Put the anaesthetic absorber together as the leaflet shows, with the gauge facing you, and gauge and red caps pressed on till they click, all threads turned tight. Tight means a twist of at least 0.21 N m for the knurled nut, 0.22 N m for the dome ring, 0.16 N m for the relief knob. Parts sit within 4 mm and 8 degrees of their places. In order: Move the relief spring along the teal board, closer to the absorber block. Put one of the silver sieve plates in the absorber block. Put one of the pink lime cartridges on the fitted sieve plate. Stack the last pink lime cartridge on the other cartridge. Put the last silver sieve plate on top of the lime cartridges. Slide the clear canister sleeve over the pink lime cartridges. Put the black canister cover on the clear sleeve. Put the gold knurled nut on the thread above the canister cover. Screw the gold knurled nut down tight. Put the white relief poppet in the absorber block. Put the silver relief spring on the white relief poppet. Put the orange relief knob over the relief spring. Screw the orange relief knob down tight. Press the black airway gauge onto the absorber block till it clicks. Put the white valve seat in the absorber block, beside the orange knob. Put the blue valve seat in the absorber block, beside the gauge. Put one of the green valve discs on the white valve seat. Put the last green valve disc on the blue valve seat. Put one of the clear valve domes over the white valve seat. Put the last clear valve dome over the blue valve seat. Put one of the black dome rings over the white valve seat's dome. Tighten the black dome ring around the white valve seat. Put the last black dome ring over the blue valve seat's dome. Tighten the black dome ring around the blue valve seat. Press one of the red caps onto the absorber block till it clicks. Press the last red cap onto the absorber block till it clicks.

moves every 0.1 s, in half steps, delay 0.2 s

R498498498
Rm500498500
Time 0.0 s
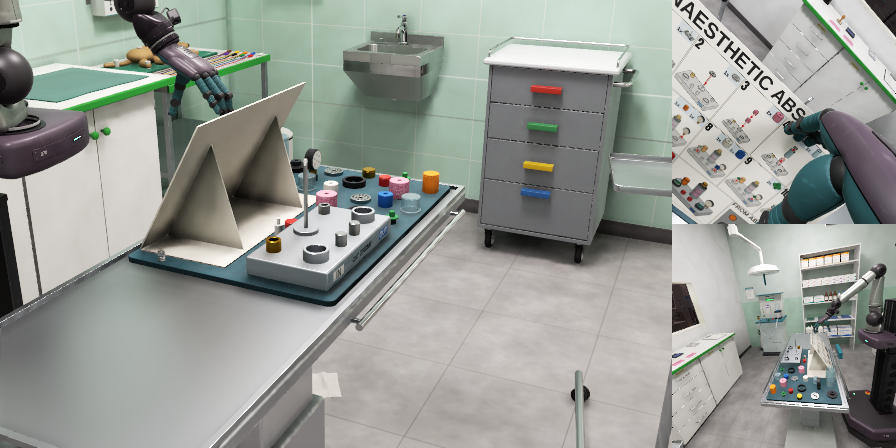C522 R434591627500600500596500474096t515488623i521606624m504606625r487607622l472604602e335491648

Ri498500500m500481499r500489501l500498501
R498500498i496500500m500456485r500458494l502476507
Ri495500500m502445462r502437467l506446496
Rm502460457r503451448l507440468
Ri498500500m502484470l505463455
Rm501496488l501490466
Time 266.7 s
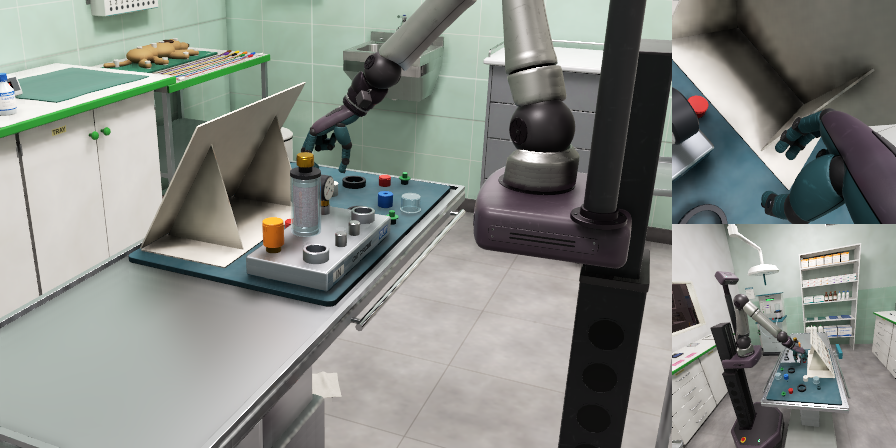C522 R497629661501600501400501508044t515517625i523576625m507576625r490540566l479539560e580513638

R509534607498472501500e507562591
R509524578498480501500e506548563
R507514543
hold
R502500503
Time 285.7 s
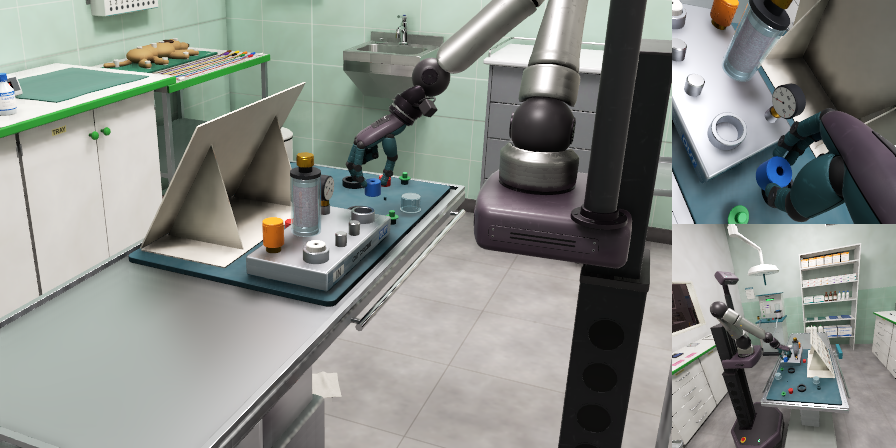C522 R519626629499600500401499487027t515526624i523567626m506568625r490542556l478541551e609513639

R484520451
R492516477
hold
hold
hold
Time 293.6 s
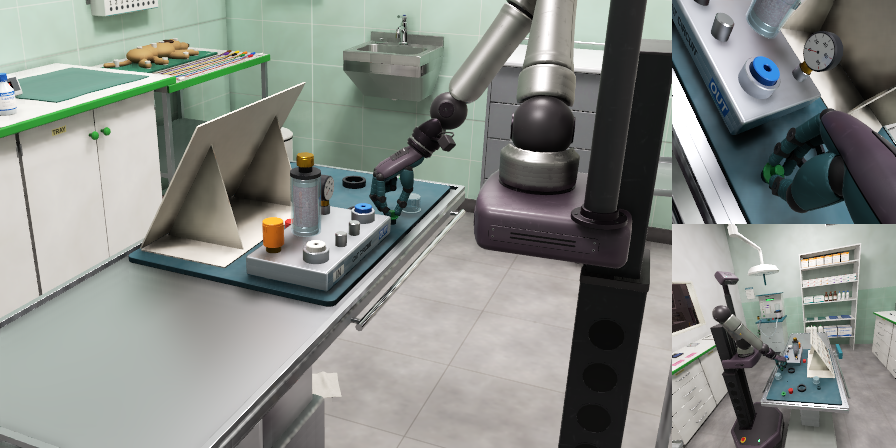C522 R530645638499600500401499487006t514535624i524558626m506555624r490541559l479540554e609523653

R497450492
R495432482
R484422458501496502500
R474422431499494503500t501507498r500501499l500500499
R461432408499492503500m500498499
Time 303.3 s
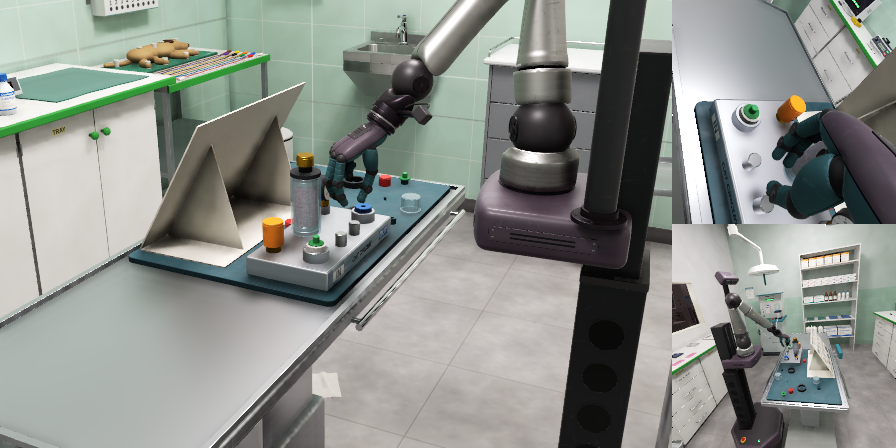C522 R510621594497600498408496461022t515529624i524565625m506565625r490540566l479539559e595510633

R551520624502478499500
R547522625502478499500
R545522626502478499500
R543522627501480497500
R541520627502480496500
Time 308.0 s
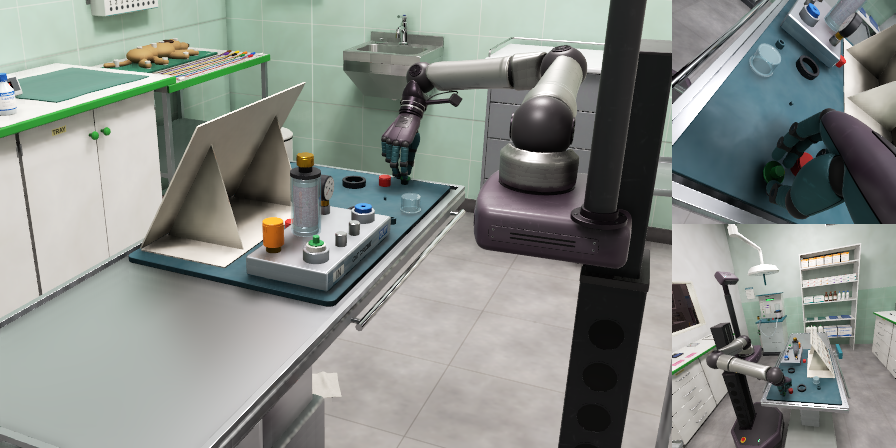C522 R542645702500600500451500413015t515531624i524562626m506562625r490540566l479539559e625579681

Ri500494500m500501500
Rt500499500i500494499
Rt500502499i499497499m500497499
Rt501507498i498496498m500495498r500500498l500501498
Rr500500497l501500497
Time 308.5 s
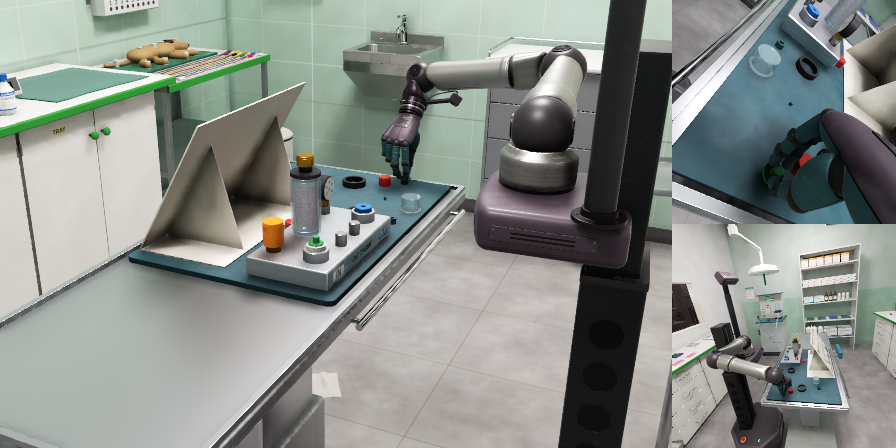C522 R542645702500600500451500413011t515533624i525556626m506561625r490540566l479539559e625579681

Rr500500497l501501497
Rr500500497l501501498
Rt501505499i499496499m500499500r500500497l500500498
Rt501506499i499495499m500498500r500500497l500500498
Rt501506498r500500497l500500498
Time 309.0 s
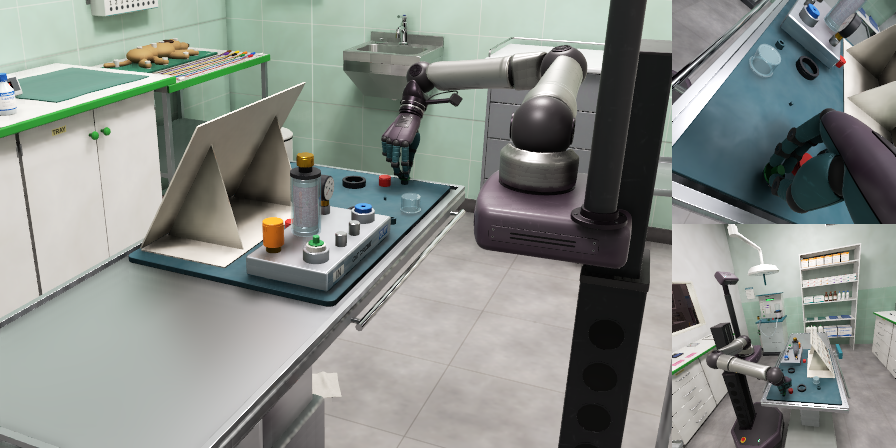C522 R542645702500600500451500413006t515536624i523556625m506558624r490540562l479540556e625579681

R501498497t501507498i499494498m500497499r500501497l500501498
R501486497l500501498
R498472494r500501498l500501498
R493460476e507486496
R484458451498500501500
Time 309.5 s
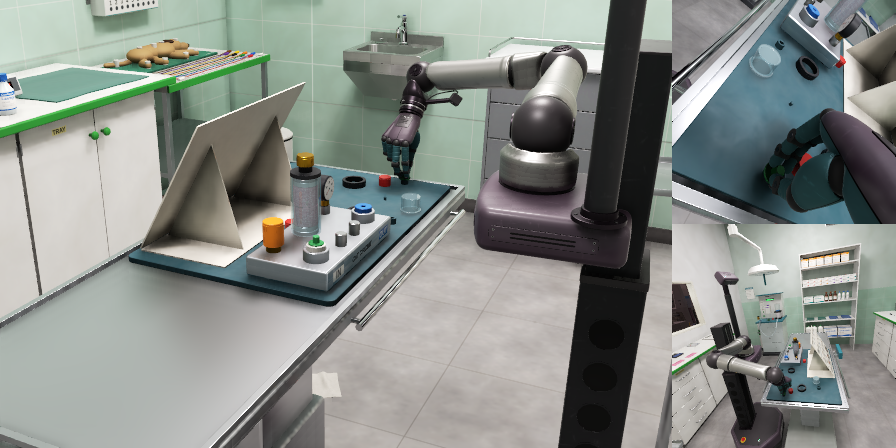C522 R542644702500600500451500413005t515536624i523555626m507557624r490541558l479541552e625578681

R475462418r499501499l500501499
R467468392498500501500
R463472376
R459474369497500502500e503476493
R458476367e499480496
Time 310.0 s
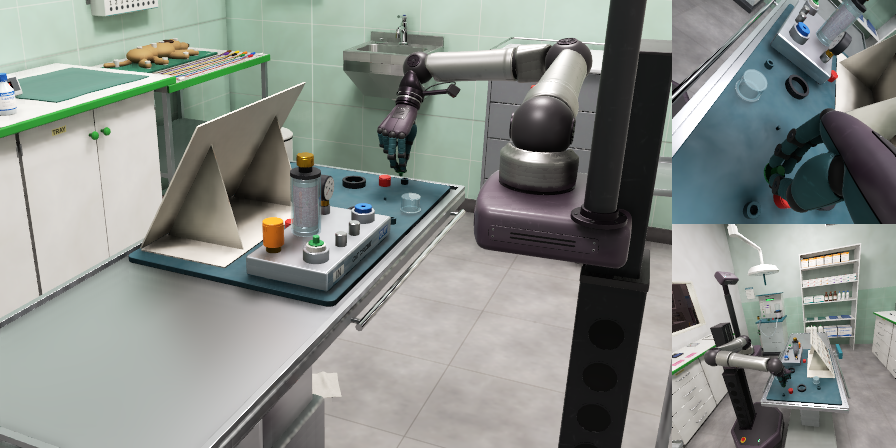C522 R538637689500600499451499413005t515536624i523555626m507557624r490542556l478542551e628573679

R458476367e492480498
R459474366e483474499
R459474366497500502500
R459474366
R460474368
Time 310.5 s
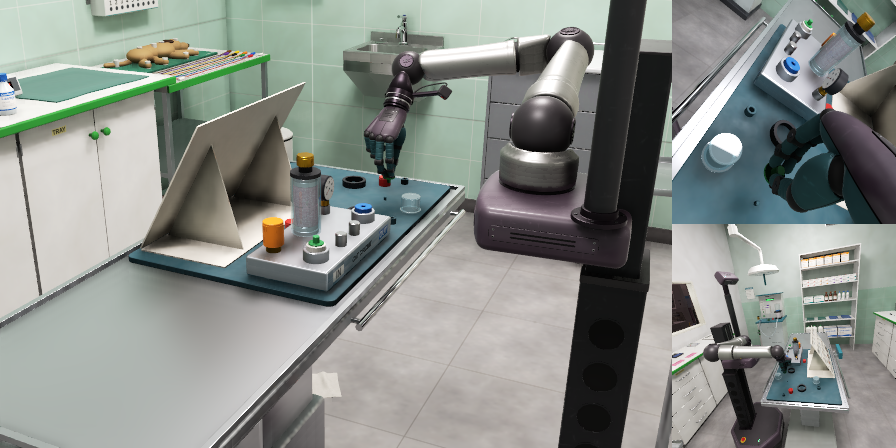C522 R528631658499600498451498413005t515536624i523555626m507557624r490542556l478542551e625567679

R460474368
R459472369497500502500e440464504
R460474371e433466504
R462478377497500502500e430468503
R470494400
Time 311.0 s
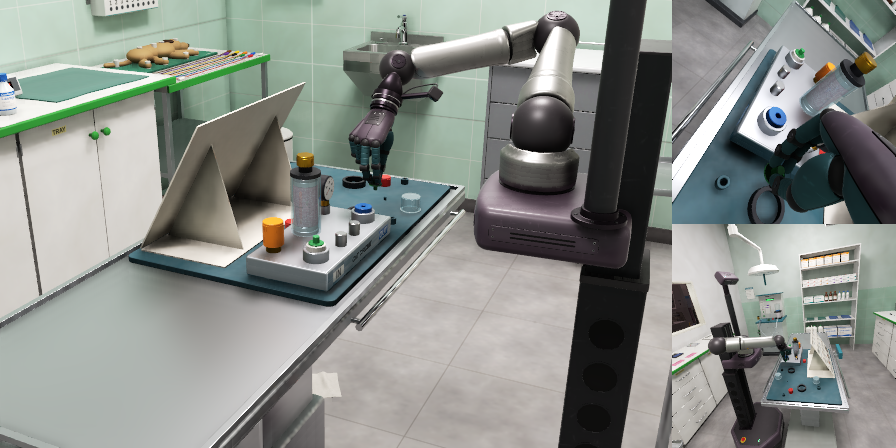C522 R519626631498600497452496413005t515536624i523555626m507557624r490542556l478542551e614559679

R479508428
R490512459498500501500
hold
R500502493
R501500497498500501500
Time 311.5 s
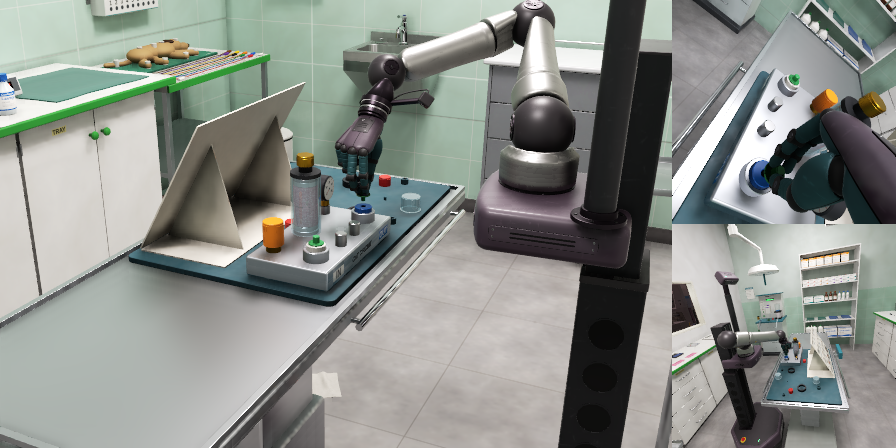C522 R514626617498600496452496413005t515536624i523555626m507557624r490542556l478542551e604555679

hold
hold
R503500498
R505500497
R505508497
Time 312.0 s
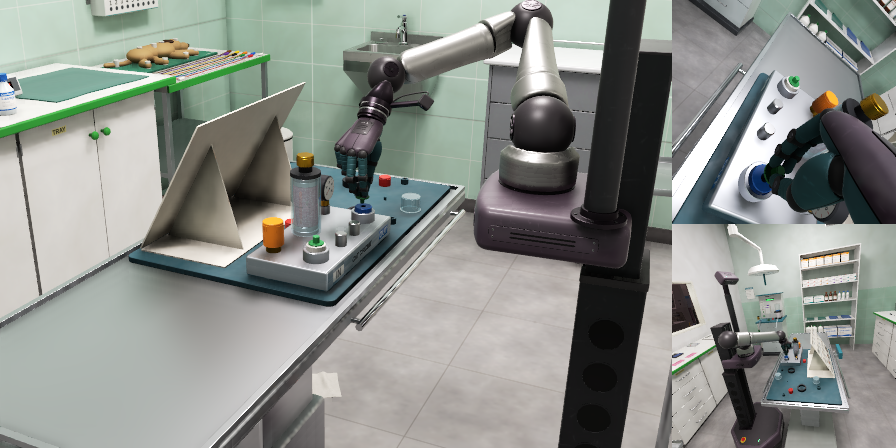C522 R514626616498600495452495413005t515536624i523555626m507557624r490542556l478542551e604555680

R504516499
R502522499t503508498i500496499m499497499r500501499
R502524499
R502518499
hold
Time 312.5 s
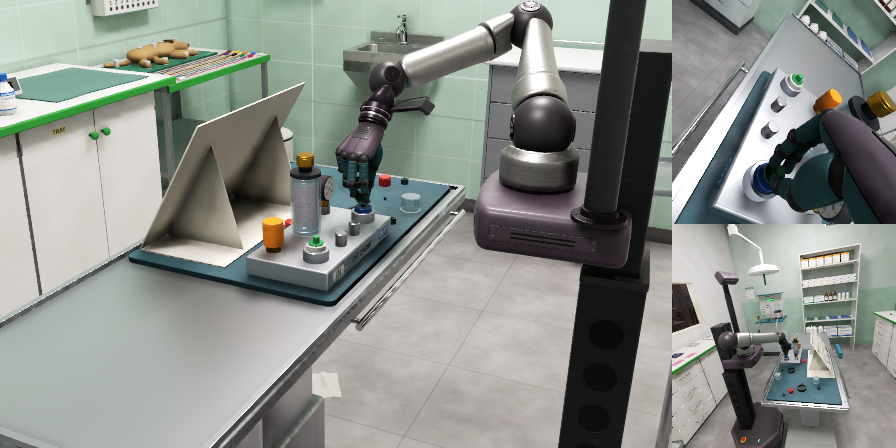C522 R515630616498600495452495413005t515537624i524556626m506556624r490542556l478542551e603556680

hold
hold
Rt501505499m500499500
R502500499500498500500t500502500i500499500
Rt500499500i500501500m500501500
Rt500497500i500504500m500503500
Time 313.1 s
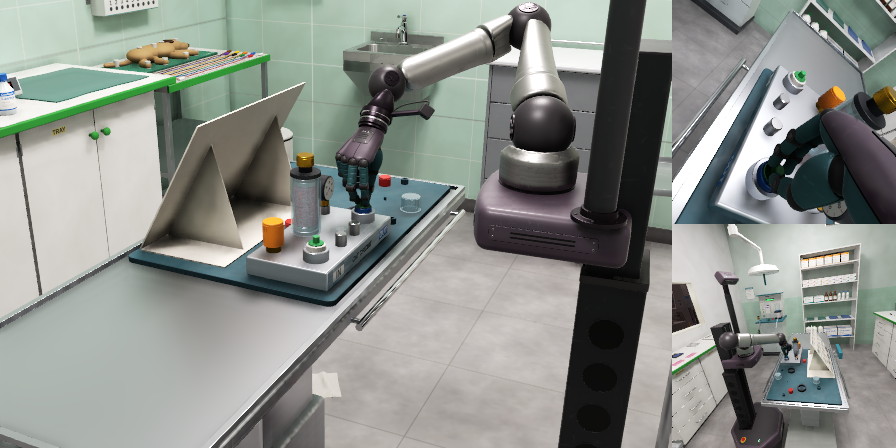C522 R515631616498600495452495413004t515536624i525556626m506556624r490543555l478542551e603557680

Rt500495500i500506500m500506500
Rt500493500i500511500m500509501r500500503l500498504
Rt500495500i499507500m500506501r500499504l500499503
Rr500498507l501498506
Ri499499499r500499503l501500503
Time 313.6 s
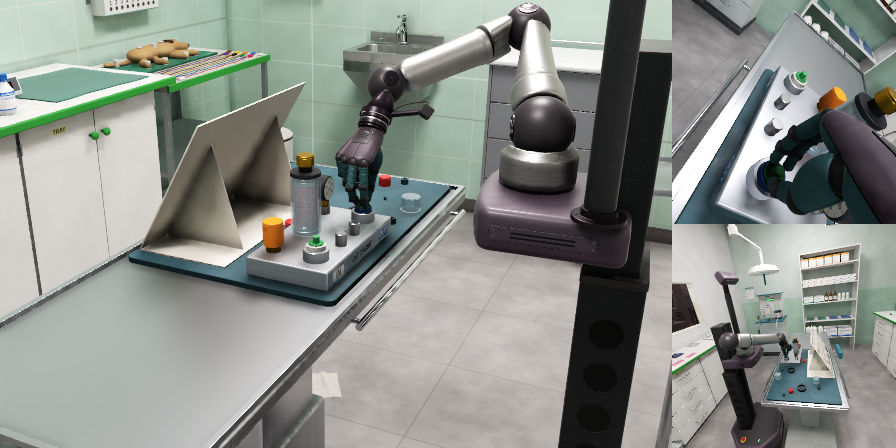C522 R515631616498600495452495412021t515529624i524566626m506565625r490542558l478541553e603557680

Rr500500502l500500503
Ri500499500r500500502l500500502
hold
Rr500500502
Rr500500502l500500501
Rm501500500
hold
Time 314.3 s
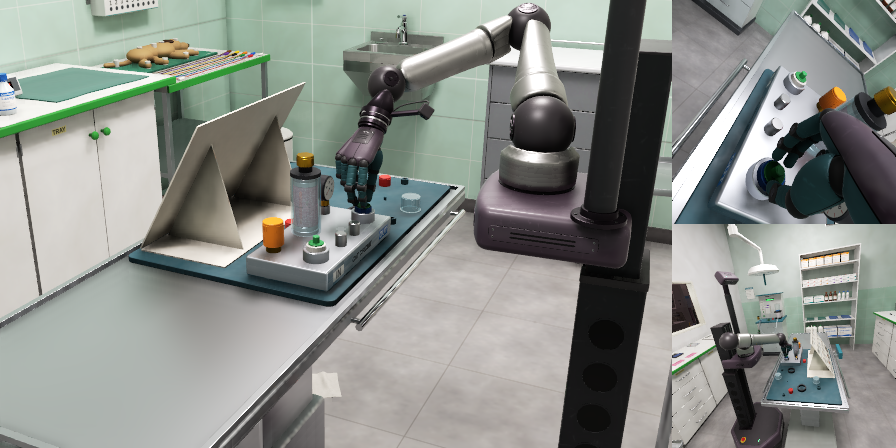C522 R515631616498600495452495412021t515529624i524565626m506565625r490541565l478540559e603557680

Rr500499501l501499501
R503492498t500488500i500512500m500512500
R503482498t500485500i500515500m500515500
R509470506500498500500
R517462522500496500500
R533466546502494499500
R548476569502492499500
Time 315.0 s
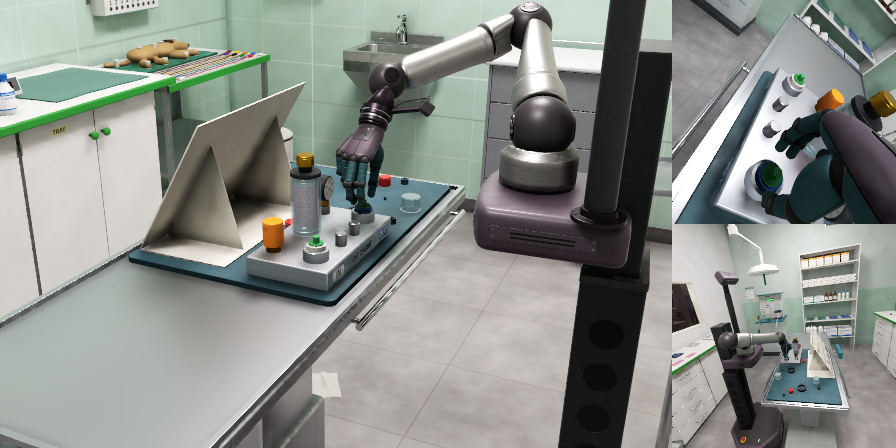C522 R515628617498600495453495412050t515515624i524579626m507579625r490540566l479539560e606556680

R561492585503492498500
R566506593503492498500e588536492
R568520596503494498500
R567530597503494498500
R566538596503494498500
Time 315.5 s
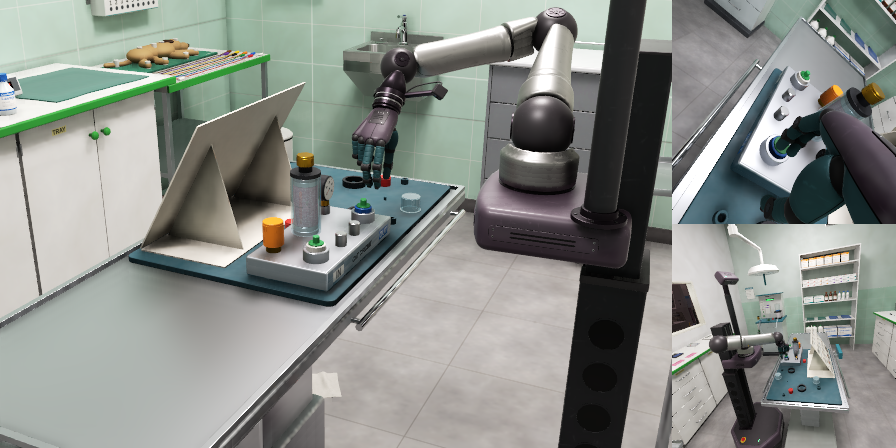C522 R526625633498600497457496410051t515513624i524580626m507580625r490540566l479539560e622562678

R563544592503492498500
R557546582503492498500
R547542572504492499500e532532493
R533532550503494498500
R519518528
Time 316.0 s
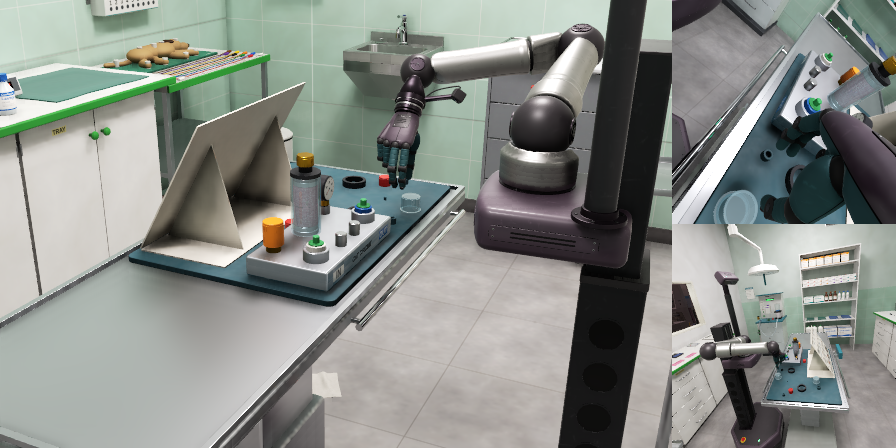C522 R540634654499600498462498407051t515513624i524580626m507580625r490540566l479539560e634569675

R508508509502498499500
hold
hold
hold
R499512498
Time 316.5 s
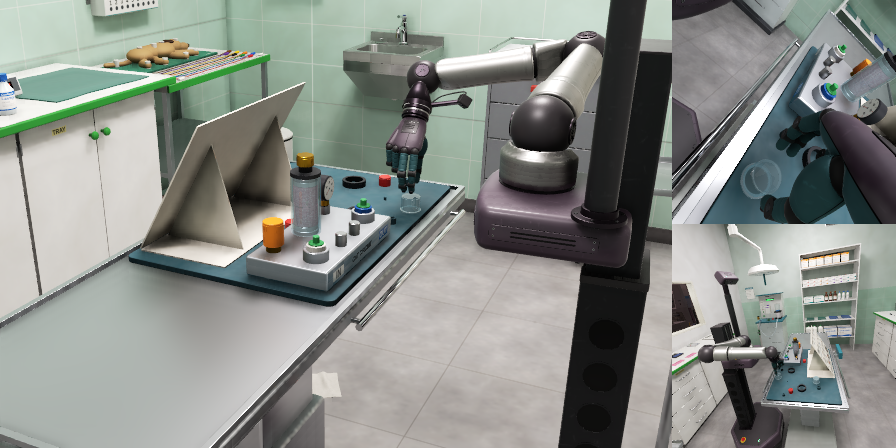C522 R542637657500600499464499407051t515513624i524580626m507580625r490540566l479539560e635571675

R496526498502498499500
R498534497
R499534498
R501530497
R502528499
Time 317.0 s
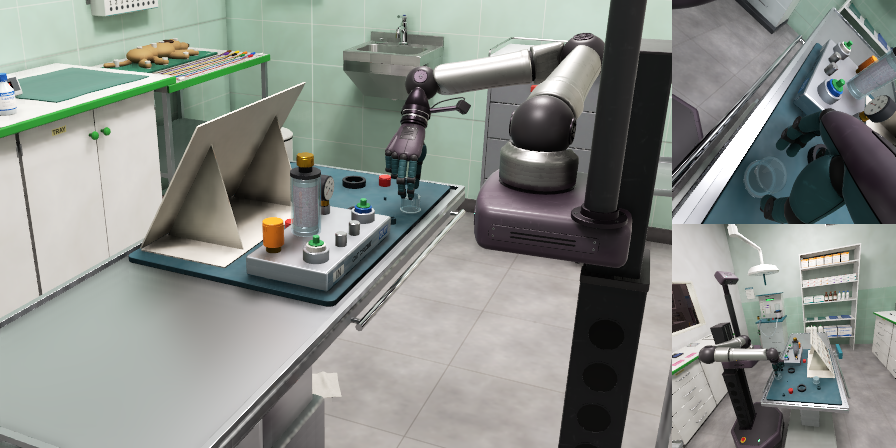C522 R542642657500600500465500406051t515513624i524580626m507580625r490540566l479539560e634572676

R501518497
hold
hold
hold
R500502500t500506500i500495500m500495500
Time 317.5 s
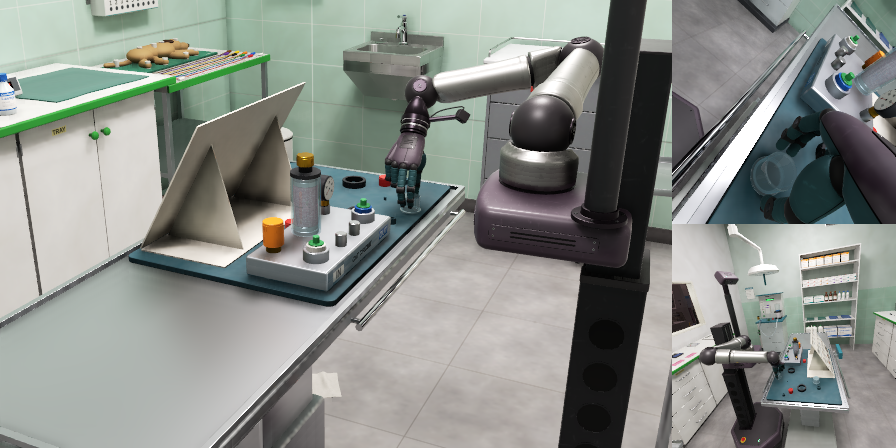C522 R542645657500600500465500406051t515514624i524579626m507580625r490540566l479539560e633574677

hold
Rt500505500i500494500m500495500
Rt500504500i500494500m500495500
R501500497t500504500i500494500m500495500
Rt500499500i500499500m500495500
Rt500503499i500498499m500499499
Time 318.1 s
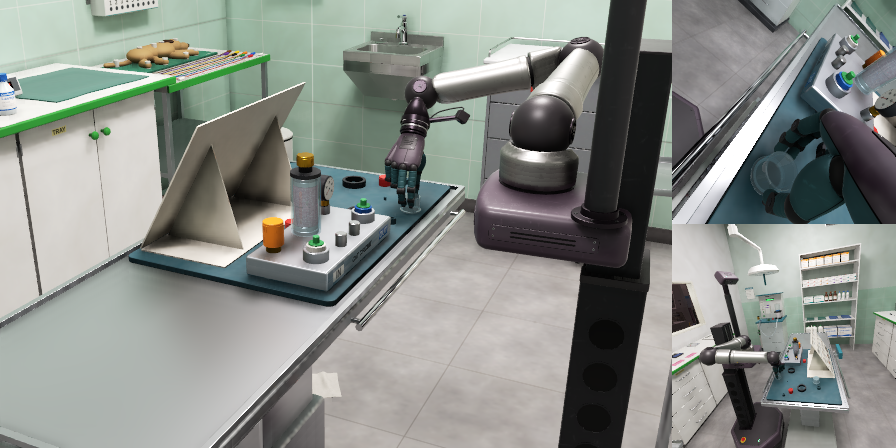C522 R542645657500600500465500406038t515519624i524572626m507572625r490540566l479539560e633574677

Rt501509499i499495499m500498499r500501498l500501498
R501492497t501512498m499498499r500500497l501500497
R501480494i499495499m499497499r500500497l501500497
R497466478t500511498i500493499m500495499r500500497l501500497
R492458455r500500497e499480496
R485452426i499492498r500500497l500500498e493474497
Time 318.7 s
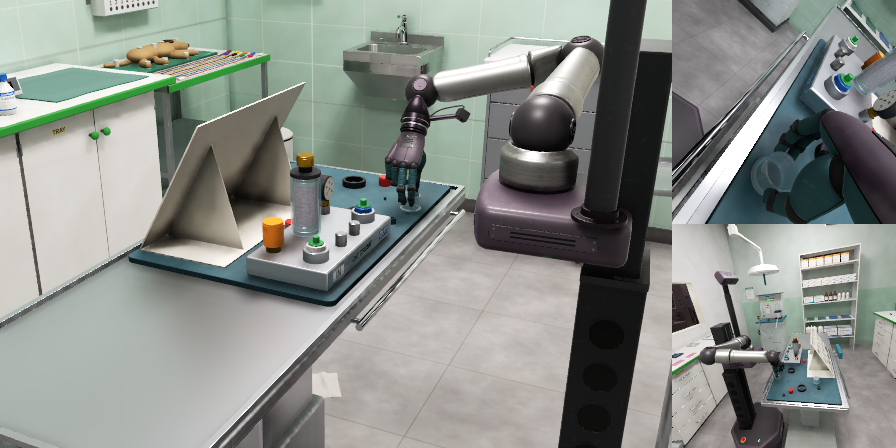C522 R542643656500600500465500406036t515521624i524571626m506572625r490540562l479539556e634572676

R477450400t501511498r500500497l500500498e481468500
R469448384m500494498l500500498
R462450377t502512498r500501497l500501498
R457452373t502514498l500501498
R452456373498502501500t502515497i499492498
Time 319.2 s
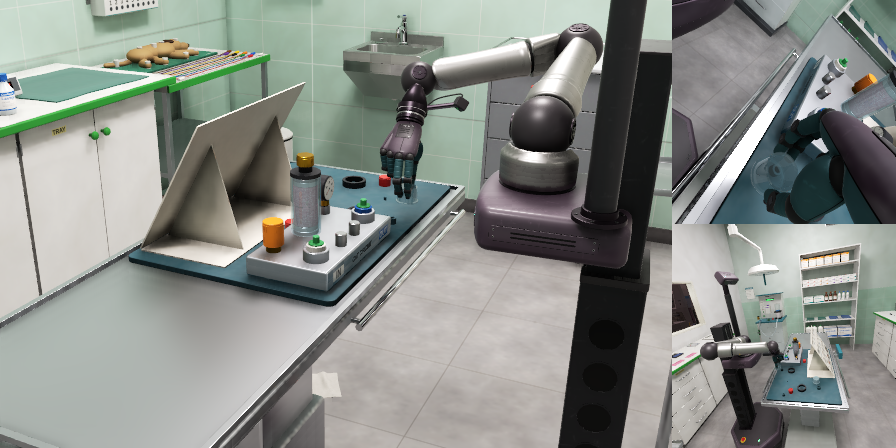C522 R537633637500600501465501406036t515520624i524571625m507571625r490540558l479540553e628565677

R448460374r499501499l500501499e405448508
R442462376e391448505
R437466376498502501500r500502499l500501499e376446498
R433470377e367442487
R428474377e361442475
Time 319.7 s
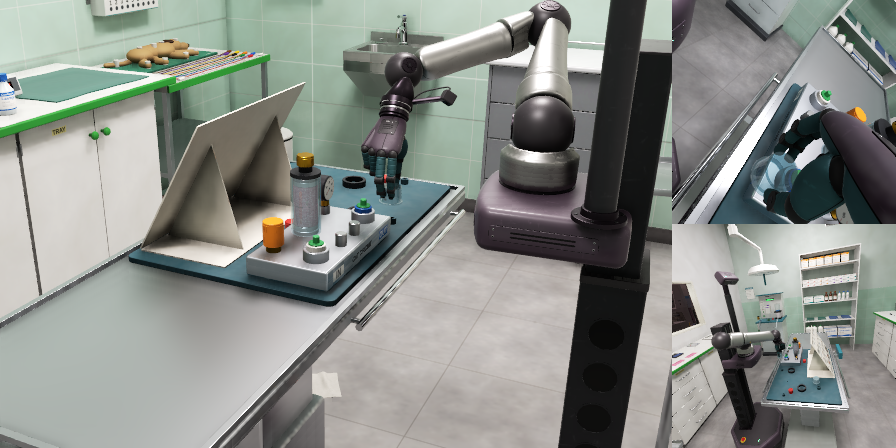C522 R525624611501600500464501407035t515521624i524571625m507571625r490542556l478541551e607553678

R423476380e358446462
R418480384e356452454
R415482386e358460445
R411486391e361470439
R408492398e368484434
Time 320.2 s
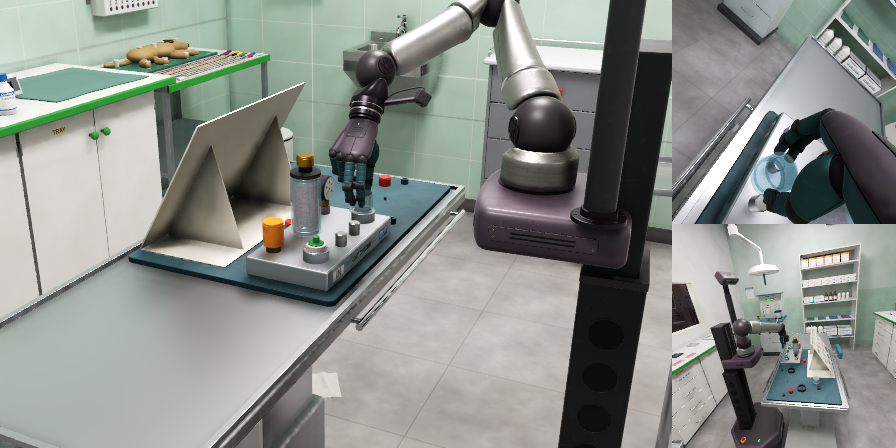C522 R509620586501600500464501407035t515521624i524571625m507571625r490543556l478542551e577541670

R417504414501498502500
R435520435
R456526459
hold
hold
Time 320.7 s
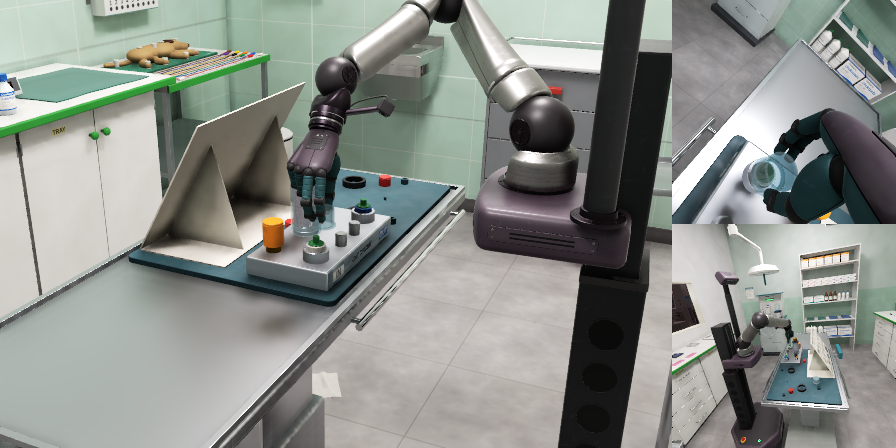C522 R493621569501600501464501407035t515521624i524571625m507571625r490543556l478542551e554540659

hold
hold
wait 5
R504506502
R504514502497500499500
R504522502
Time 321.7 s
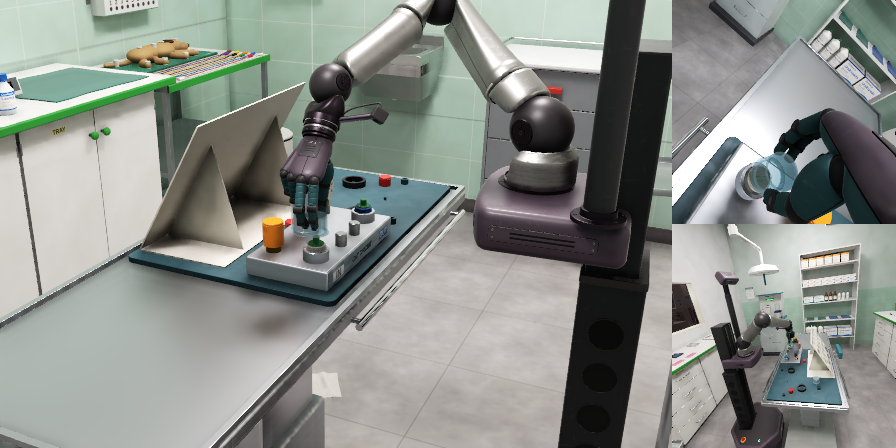C522 R492623569500600501464501407035t515521624i524571625m507571625r490543556l478542551e553540658

R503524501
R503528501
R504530499
R504522499
R503512501
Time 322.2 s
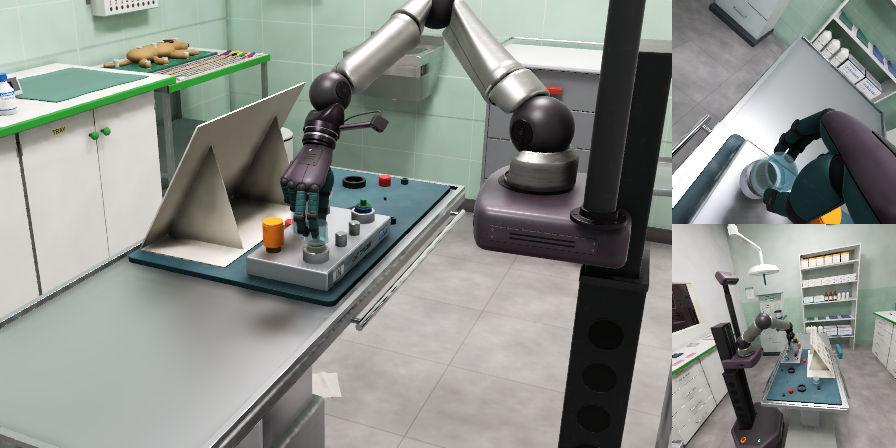C522 R492628569501600499464500407035t515521624i524571625m507571625r490543556l478542551e551543659

hold
hold
Rt503515497i499492499m499494499
hold
Rt501508499i500496499m500497499
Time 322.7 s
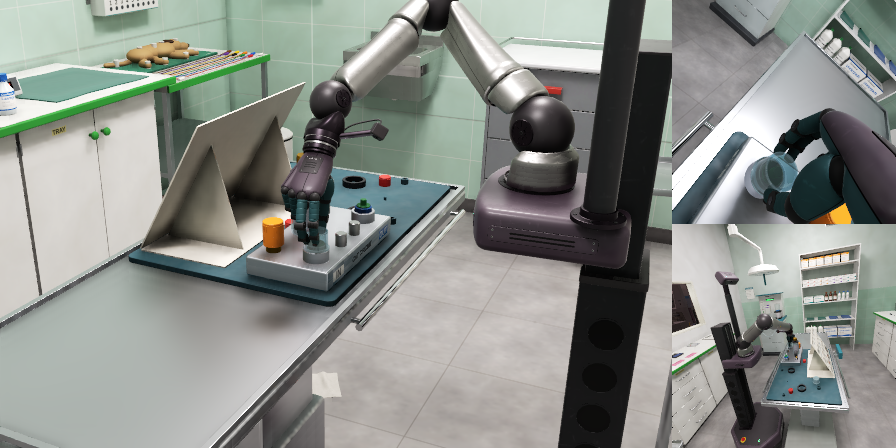C522 R492630569501600499464500407035t515521624i524571625m507571625r490543556l478542551e550543658

R503500501500498500500t499500500i500500499m501500500
Rt499498500i500502500m501502500
Rt499496500i500504500m500504500
Rt499493500i500508500m500508500r500499502l500499501
Rt500495500r500497503l501498505
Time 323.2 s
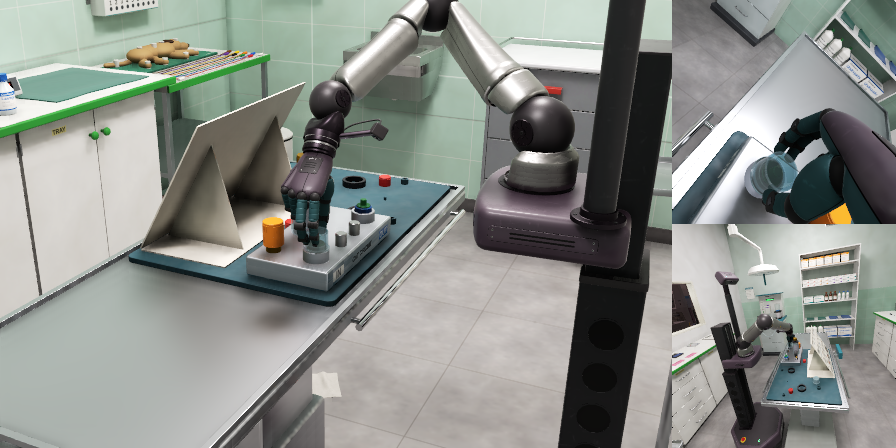C522 R492630569501600499465500406039t515519624i524573625m507573625r490543556l478542551e550544659

Ri500504500m500504500r500498506l500499504
Rr500499504l501498504
R503496501l500499504
R503482501r500500502l501499504
R504466502501502502500
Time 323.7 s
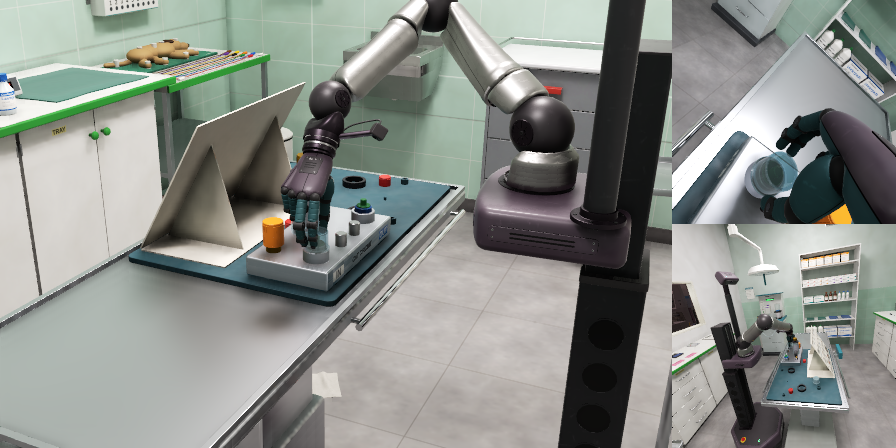C522 R492630569501600499465500406052t515513624i524580625m507580625r490540562l479539556e550544659

R515448512501510502500t500501500r500500502
R532438527500520500500r500500502
R551438555500528500500r500500502
R566444581500534500500e640450523
R568458603500536500500
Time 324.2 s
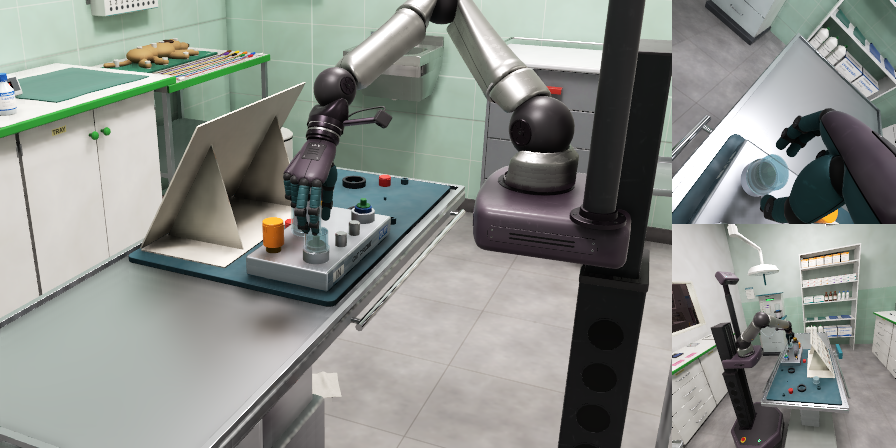C522 R495621571500600500459500409052t515514624i524580625m507580625r490540564l479539559e561536659

R565468616499538498500
R554480625499538498500
R546488630500538500500
R533496634502538499500
R525502635502538499500
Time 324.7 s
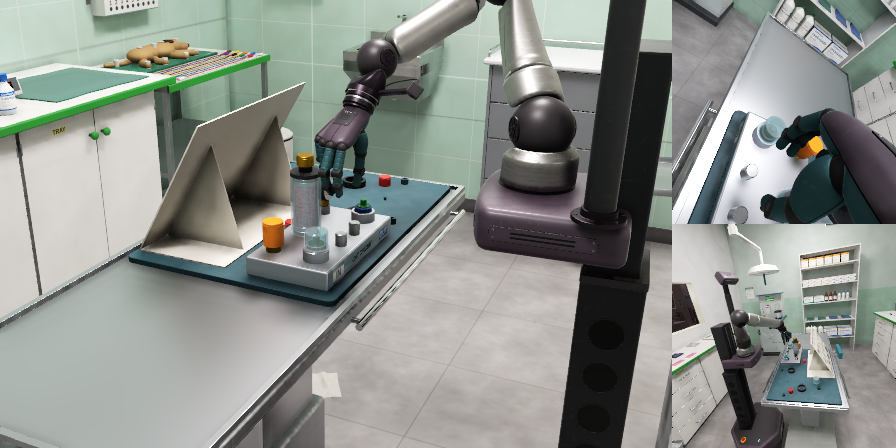C522 R507614594500600499436499423051t515514624i524580625m507580625r490540565l479539559e594531664

R514508637502536499500
R505512638500536500500
R498516638500536500500e553520504
R492520637502536499500e535518506
R484524635502536499500e517514508
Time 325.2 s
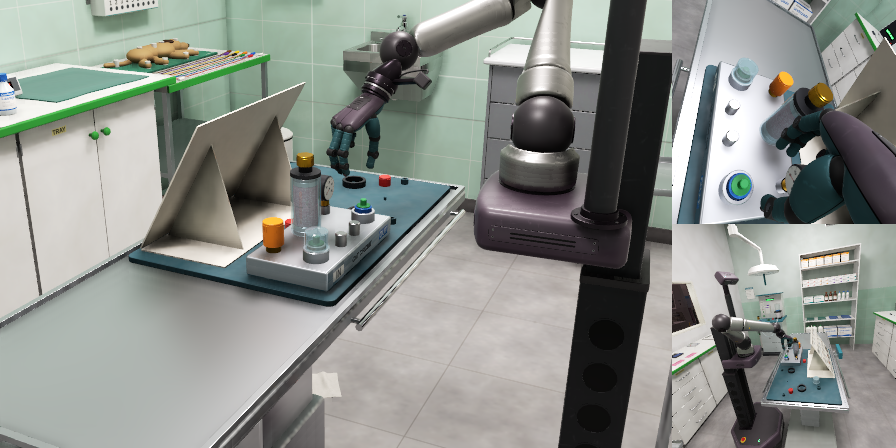C522 R511615623500600499418499443051t515514624i524580625m507580625r490540565l479539559e613535665

R476526634502536499500
R469530631503534501500
R464532630503534501500
R459534626501534502500
R453536625501534502500
